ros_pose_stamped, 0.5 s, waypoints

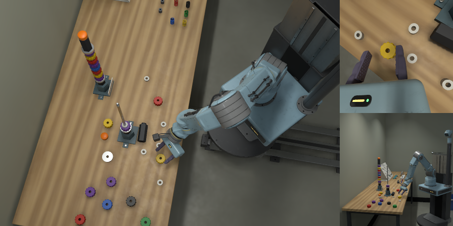R 568 -39 767, 74 -2 -68, -4 -100 -1, 52. Base. Camera 760 268 2211, -21 -27 -94, -80 60 1
pose: {position: {x: 0.5683, y: -0.0388, z: 0.7674}, orientation: {x: 0.915, y: -0.023, z: 0.402, w: 0.003}}
gripper: {position: 0.0524}
base: {forward: 0.0000, left: 0.0000, turn_left: 0.000}

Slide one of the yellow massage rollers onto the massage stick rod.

pose: {position: {x: 0.5802, y: -0.0383, z: 0.7341}, orientation: {x: 0.915, y: -0.023, z: 0.402, w: 0.004}}
base: {forward: -0.0002, left: 0.0002, turn_left: 0.000}
